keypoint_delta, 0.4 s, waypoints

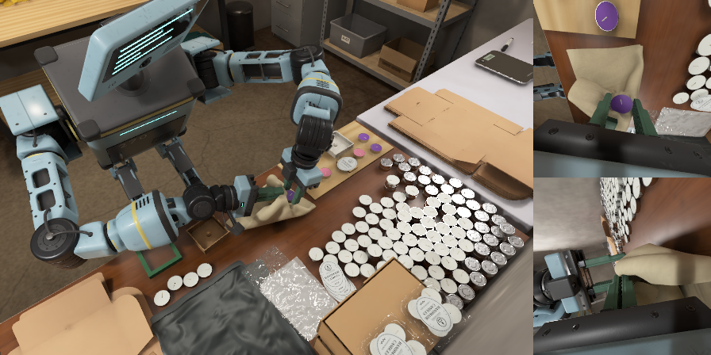R 19 683 536, 92 25 32, -24 97 -8, 3. L 54 694 541, -20 98 -7, 48 4 -87, 36. Base. Camera 789, -1 76 65, 100 2 0

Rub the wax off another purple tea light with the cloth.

R501500500501496501498504500 L527493513482496498518503501
